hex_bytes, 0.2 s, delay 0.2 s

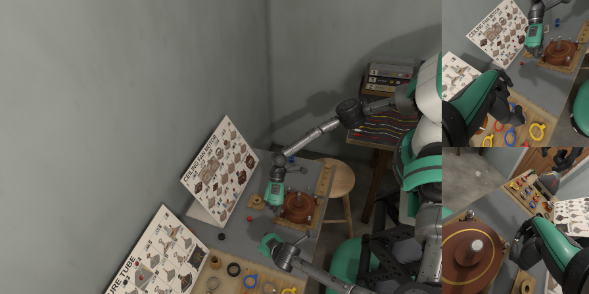R 84 1165 786, 1 100 0, -28 0 -96, 2, tips 17 35 106, 18 59 107, 7 44 63, -10 43 56, -22 42 51. L 55 1047 539, 16 98 8, 52 -1 -85, 31, tips 16 -15 107, 16 -78 108, 6 -44 75, -10 -40 66, -22 -39 59. Base. Camera 1235, -9 70 71, 99 13 0

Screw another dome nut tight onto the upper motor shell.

8207E5819800800800FFF81084D7D08107B97DA8008008008027EF810800800800800800800800800800AC2800800800800800800800800800800800800800800800800800800
